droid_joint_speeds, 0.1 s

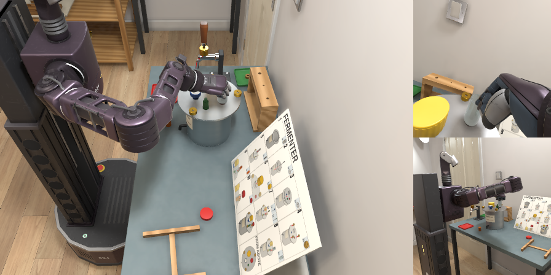R joints 106 42 -107 126 -146 64 -64, 525 -32 983, 33 38 -87, 95 -12 30, 0, tips 18 37 67, 15 40 104, 5 36 63, -8 34 56, -18 32 50. Torso joints 584. Base. Camera 453 -858 1722, 2 65 -76, 100 -2 1

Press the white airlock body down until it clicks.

[-0.04, 0.00, -0.01, 0.00, -0.05, 0.00, 0.02, 1.00, 0.000, 0.000, 0.000, 0.000, 0.000, 0.000, 0.000, 0.000, 0.000, 0.000, 0.000, 0.000, 0.000, 0.000, 0.000, -0.001, 0.000, 0.000, 0.00]
